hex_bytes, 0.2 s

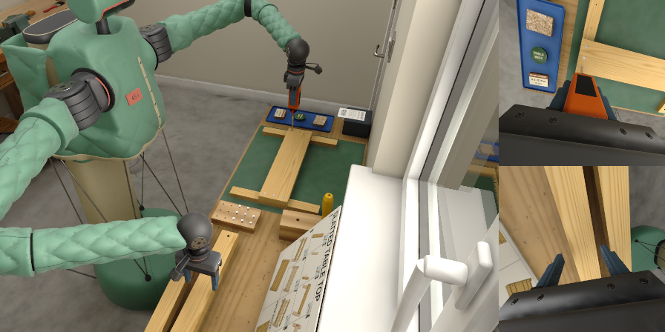R -131 929 626, 0 100 0, -95 0 32, 69. L 183 817 1408, 2 100 1, -31 1 -95, 42. Base. Camera 1009, 0 64 77, 100 0 0

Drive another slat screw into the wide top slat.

8008008008008008005F1800800800800800800B53800800800
